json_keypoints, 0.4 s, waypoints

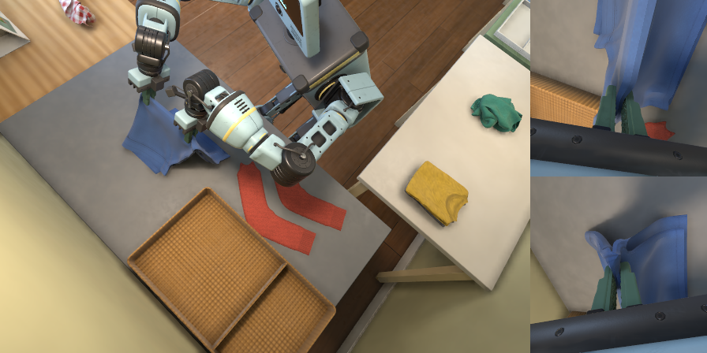R 636 -43 177, 28 11 -95, -90 -31 -30, 7. L 571 132 178, 29 10 -95, -90 -30 -31, 9. Base. Camera 674 569 1041, -28 -24 -93, -88 46 14
{"right": {"points": [601.7, -55.5, 291.7, 648.0, -38.3, 181.4, 623.3, -46.9, 173.2]}, "left": {"points": [536.5, 119.2, 292.0, 557.9, 127.2, 173.3, 584.0, 136.0, 182.2]}, "base": [0.0, 0.0, 0.000]}

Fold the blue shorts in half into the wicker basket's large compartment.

{"right": {"points": [587.6, -60.4, 331.9, 645.5, -39.6, 228.2, 624.3, -47.0, 217.8]}, "left": {"points": [521.6, 114.5, 332.0, 559.1, 128.3, 218.1, 580.3, 135.4, 228.6]}, "base": [0.1, 0.0, 0.000]}
